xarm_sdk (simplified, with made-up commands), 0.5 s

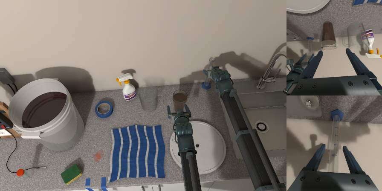R 909 -593 1074, 62 -40 -67, 54 84 0, 60. L 809 -272 1101, 72 -41 -56, 50 87 0, 80. Camera 329 138 2149, 51 -24 -83, -53 -84 -9
right.set_servo_cartesian([908.6, -592.8, 1073.6, 179.9, 47.7, 147.3])
right.set_gripper_position(637)
left.set_servo_cartesian([809.2, -271.8, 1100.7, -179.7, 55.8, 150.4])
left.set_gripper_position(850)

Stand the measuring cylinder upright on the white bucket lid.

right.set_servo_cartesian([922.8, -602.1, 1073.4, 179.8, 48.0, 147.3])
right.set_gripper_position(212)
left.set_servo_cartesian([809.1, -271.8, 1100.9, -179.7, 55.8, 150.4])
